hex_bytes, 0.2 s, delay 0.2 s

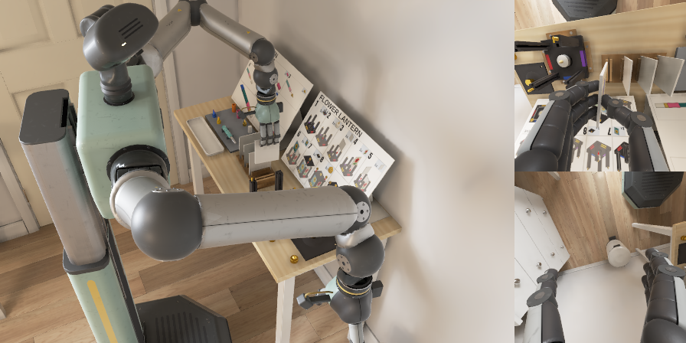R 164 854 492, 0 100 0, -24 0 97, 126, tips 0 -75 145, 23 74 147, 0 74 147, -23 74 147. L 32 1006 1271, 3 99 -10, -26 10 96, 0, tips 0 8 144, 23 -7 146, 0 -7 146, -23 -7 146. Base. Camera 1209, 0 67 74, 100 0 0

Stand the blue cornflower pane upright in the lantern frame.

7FE7FB8038008008000008008008008008008008008008008008008007216847BA7FC881C78FFF800800800800800800800800800800800800800800800
